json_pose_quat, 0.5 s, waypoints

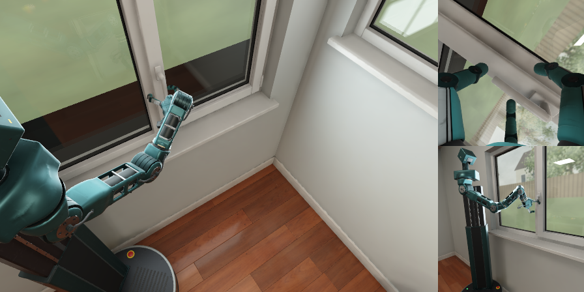R 124 629 1261, -67 67 -32, -24 22 95, 83, tips 0 -50 152, 43 25 152, -43 25 152. Camera 514 -181 2115, -9 58 -81, 98 20 3
{"arm": {"position": [0.124, 0.629, 1.261], "rotation": [0.222, 0.317, -0.749, -0.538], "gripper": 0.083, "thumb": [0.000, -0.050, 0.152], "index": [0.043, 0.025, 0.152], "middle": [-0.043, 0.025, 0.152]}}

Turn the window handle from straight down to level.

{"arm": {"position": [0.112, 0.641, 1.260], "rotation": [0.221, 0.316, -0.752, -0.535], "gripper": 0.084, "index": [0.044, 0.025, 0.152], "middle": [-0.044, 0.025, 0.152]}}
